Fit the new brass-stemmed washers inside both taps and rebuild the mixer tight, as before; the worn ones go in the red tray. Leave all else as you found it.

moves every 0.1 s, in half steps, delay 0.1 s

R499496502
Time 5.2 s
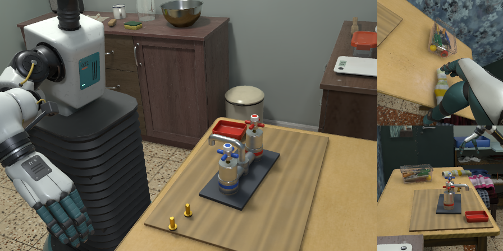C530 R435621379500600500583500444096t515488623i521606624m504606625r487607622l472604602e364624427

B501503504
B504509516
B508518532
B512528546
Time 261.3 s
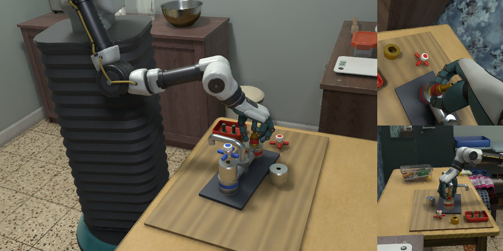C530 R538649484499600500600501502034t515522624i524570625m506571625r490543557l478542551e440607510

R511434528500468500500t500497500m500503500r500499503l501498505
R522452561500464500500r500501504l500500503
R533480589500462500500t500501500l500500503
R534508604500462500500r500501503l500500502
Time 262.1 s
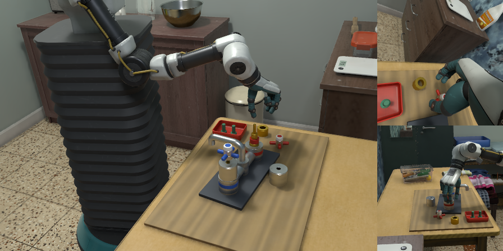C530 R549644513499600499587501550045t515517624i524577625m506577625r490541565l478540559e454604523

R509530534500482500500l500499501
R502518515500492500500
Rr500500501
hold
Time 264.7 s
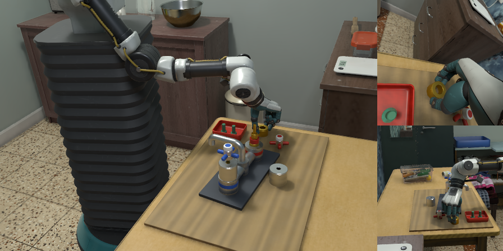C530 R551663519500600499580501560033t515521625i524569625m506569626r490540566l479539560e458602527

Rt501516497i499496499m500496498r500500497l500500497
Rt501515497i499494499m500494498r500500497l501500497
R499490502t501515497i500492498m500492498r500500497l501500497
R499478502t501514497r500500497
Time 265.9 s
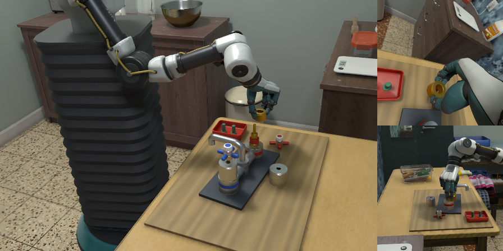C530 R545639503500600499578500563030t515524624i524569625m507569625r490541557l479540552e454602514

R470440418500494500500
R472458425499494502500r500501499l500501499
R478486446499496502500
R487512471500496500500
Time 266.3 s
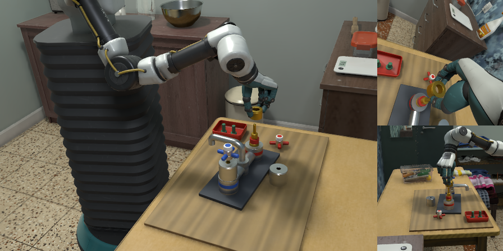C530 R539629486500600499576501565030t515524624i524569625m507569625r490542556l478542551e450598497

R494530492500496500500
R498534501500496500500
R499532504
R499528504
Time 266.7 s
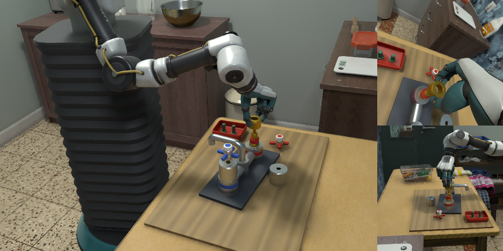C530 R538635484500600499574501567030t515524624i524569625m507569625r490543556l478542551e449597495

R499518502
R498508501
hold
hold
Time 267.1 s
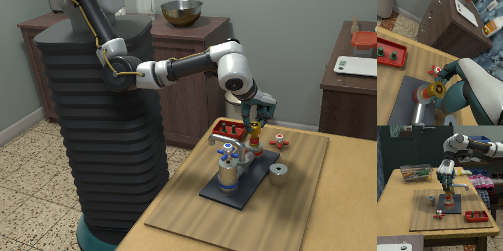C530 R538639484500600499574501567030t515524624i524569625m507569625r490543556l478542551e449597496

hold
R499498502500496500500
R499502502500492500500
R499504502500484500500
R499506502500476500500
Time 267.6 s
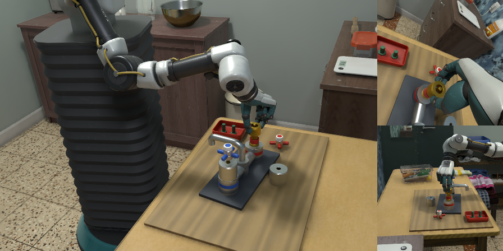C530 R538640484500600499571501570030t515524624i524569625m507569625r490543556l478542551e450597496

R499506502500470500500
R499506502500468500500
R499506504500468500500
R499508504500468500500
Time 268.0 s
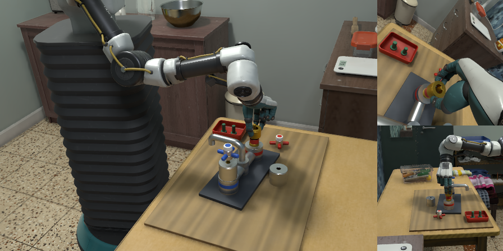C530 R538642484500600499555501584030t515524624i524569625m507569625r490543556l478542551e456594496

R497508503500468500500
R498506501498468499500
R498506499498468499500
R499506502500470500500
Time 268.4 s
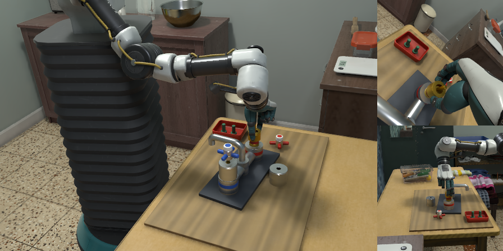C530 R538645484500600499533501594030t515524624i524569625m507569625r490543556l478542551e463590497

R499506504500470500500
R498506501500470500500
R498506501500476500500
R497506503500486500500
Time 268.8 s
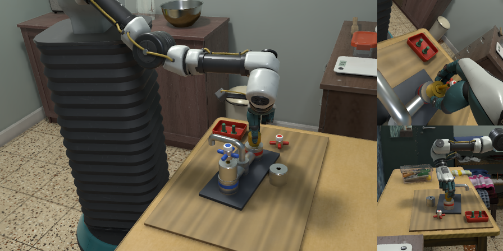C530 R538647484501600500512500599030t515524624i524569625m507569625r490543556l478542551e472583499

R497506503
R499504504
R499504504498500499500
R498496501500500500500
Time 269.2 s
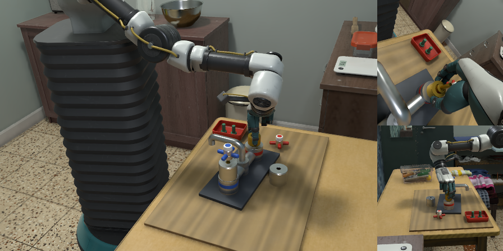C530 R538648484501600500508500600030t516524624i524569625m507568625r490543556l478542551e475579499

hold
R499496502
R499496504
hold
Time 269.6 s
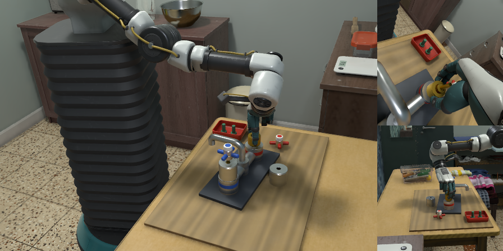C530 R538648484500600500508500600030t516524624i524569625m507568625r490543556l478542551e475579499

hold
R499498502498524499500
R499498504498546499500
R497498503498564499500
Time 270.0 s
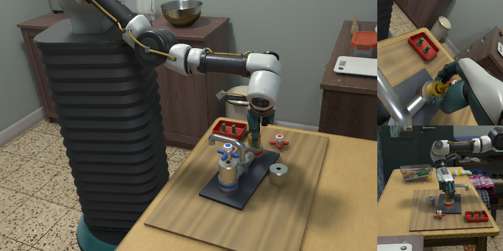C530 R538648484500600499518501598030t516524624i524569625m507568625r490543556l478542551e473581499

R498498501500580500500
R498498501501592498500
R499498504501600498500
R499498504500606500500
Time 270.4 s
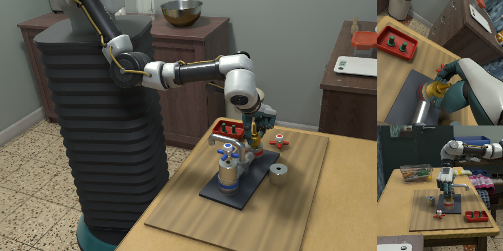C530 R538648484500600498569501572030t516524624i524569625m507568625r490543556l478542551e454596498

R499498504500608500500
R499498504501608498500
R499498504501608498500
R499498504498610499500
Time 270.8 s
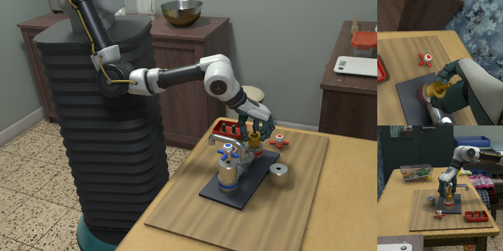C530 R538648484499600500600501504030t515524624i524569625m507568625r490543556l478542551e441605507

R499498504498610499500
R499498504498610499500
R499500502500612500500
R499500502499612502500
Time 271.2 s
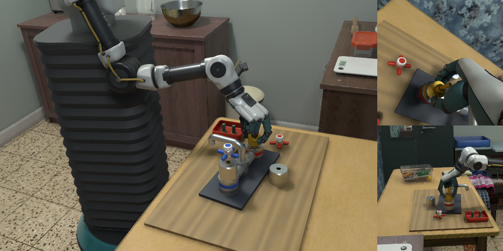C530 R538648484499600500574501433030t514524624i524569625m507569625r490543556l478542551e443609524

R499498504498614501500
R499500504498614501500t503515497i499494499m499493498
R499500504500614500500
R499498502500612500500
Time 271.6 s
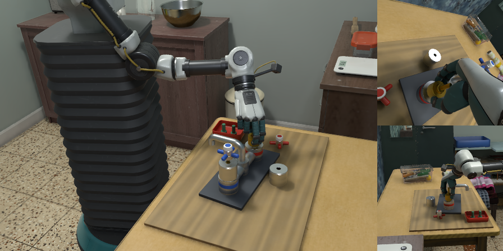C530 R538649484499600501502501400030t515524624i524569625m506569625r490543556l478542551e458603531

R499498502499602502500
R499500502499592502500
R499498502500566500500
R497498503500532500500
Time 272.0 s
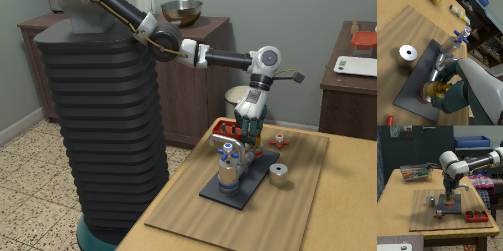C530 R538649484500600501438501421030t515524624i523570625m506569625r490543556l478542551e477588528

hold
hold
hold
R499496502
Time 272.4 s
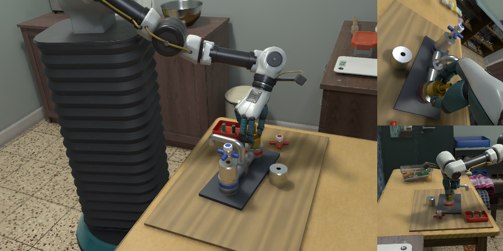C530 R538648484500600501433501426030t516524624i523570626m506569625r490543556l478542551e481583527

hold
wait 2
R498498501500494500500t501508499i500495499m500495499
R498500501500486500500t500501500i500499500m500499500
R499500502500462500500t500498500i500502500m500502500
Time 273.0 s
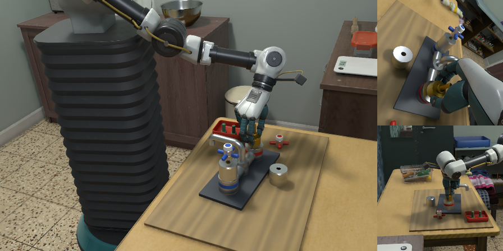C530 R538648484500600501435501424031t516524625i524570626m506569626r490543556l478542551e480584527

R499500502500438500500t500497500i500504500m500504500
R499500502501414498500t500495500i500506500m500506500r500499501l500499501
R497496503501396498500i500504500r500497503
R495496503498390499500i500501500r500498506l501498505
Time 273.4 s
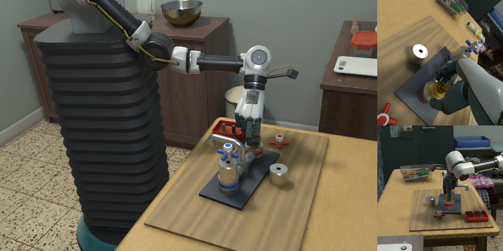C530 R538649484499600502478502402040t516520625i524575626m506574626r490542557l478541551e469595530

R496496501498388499500m501500500l501499503
R498496501498388499500r500500503l501499506
R500496500499390498500r500500502
R499498502501390498500t500501500r500500502l500499504
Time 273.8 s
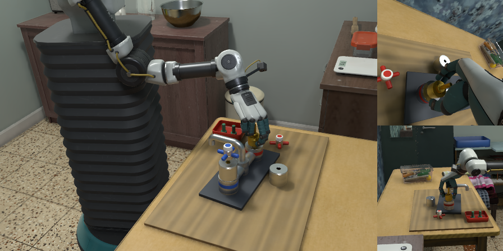C530 R538649484499600500555501416042t515518625i524575626m507575626r490540562l479540557e450606529

R499498502500388500500r500500502
R499496502500388500500r500500502
R499496502502388501500r500500502
R499496502502390501500
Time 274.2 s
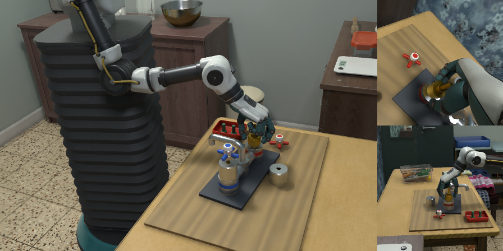C530 R538649484499600498598501482042t516519625i524575626m507575626r490540565l478539560e440608517

R499496502502392501500
R499498502502394501500
R500496500504394501500
R499494502504396501500
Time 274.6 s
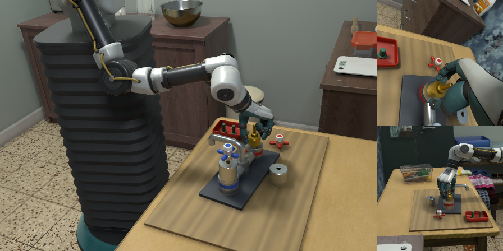C530 R538649484500600498583502555042t516519625i524575626m507575626r490540566l478539560e445602501

R499494502502402501500
R499494502502412501500
R499494502502428501500
R497494503502440501500
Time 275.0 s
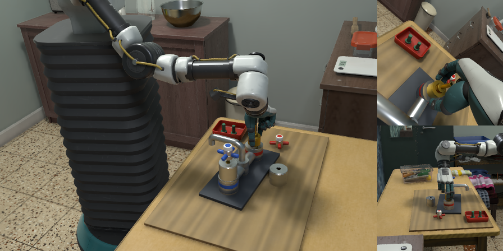C530 R538649484501600499531501595042t516519625i524575626m507575626r490540566l478539560e464589498

R495494503500460500500
hold
hold
R498496501500500500500
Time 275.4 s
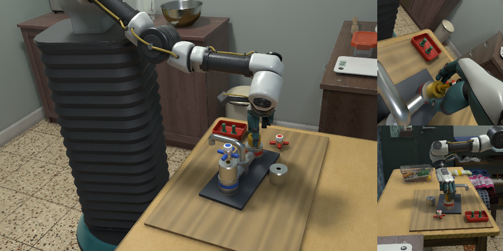C530 R538649484501600500508500600042t516519625i524575626m507575626r490540566l478539560e475579499

hold
hold
hold
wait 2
R495494503
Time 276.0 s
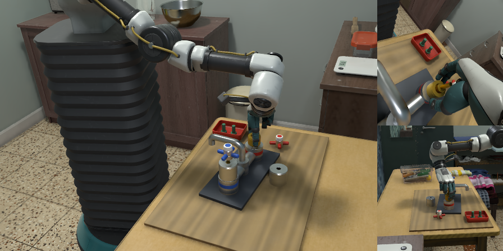C530 R538649484501600500508500600042t516519625i524575626m507575626r490540566l478539560e476578499

hold
hold
hold
R497496503500502500500t499506500i500494500m500494500
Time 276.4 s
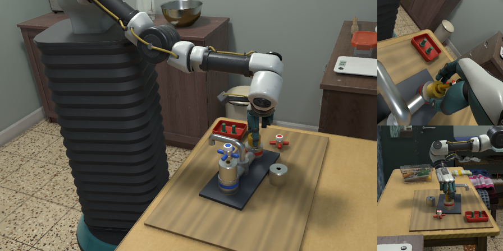C530 R538648484501600500508500600042t516519625i524575626m507575626r490540566l478539560e475579499

R497496503500504500500
R497496503498508499500t500506500i500494500m500494500
R497496503498516499500t500500499i500494500m500494500
R498496501500538500500t500503499i500498499m500498499
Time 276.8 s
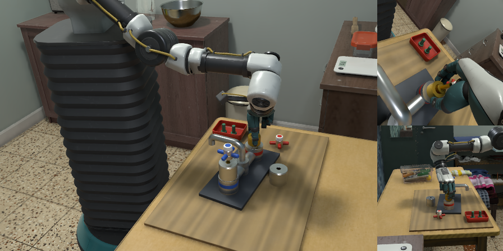C530 R538648484501600499512501599032t515522625i524570626m507570626r490540566l478539560e473581499

R498498501500560500500t501509498i499496499m499497498r500500499l501500499
R496496501500580500500t502516497i499495498m499495498r500500497l501500497
R495496503500592500500t502517496i499492498m499493497
R497496503500600500500r500500497l501500497
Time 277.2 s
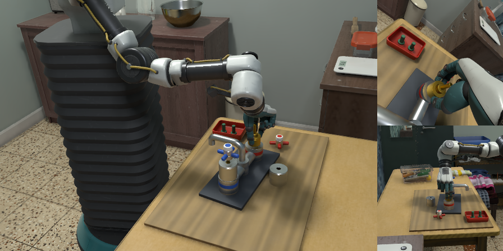C530 R538649484500600499556501583030t514524624i524570626m506569626r490540564l479539558e459592497

R499496504500604500500r500500497l501501497
R499496504499604498500t503514497
R499496504499606498500r500500497l500500498
R499496504498608499500l500500498
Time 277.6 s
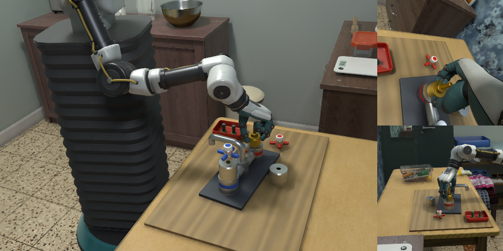C530 R538649484499600499597501524030t514525624i524570625m506569625r490540561l479540555e442604503

R499496504500610500500i499491498r500501497l500500498
R499496504498610499500
R499496504498610501500
R499496504498612501500r499501499l500501499
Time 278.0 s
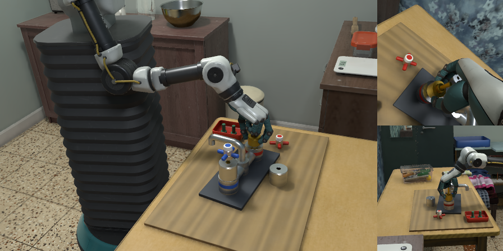C530 R538649484500600501586501448030t514525624i524570625m506569625r490540558l479540552e441609520

R499496504498612501500
R499496504498612501500
R499496504499610502500r500501499l500501499
R499496504499612502500
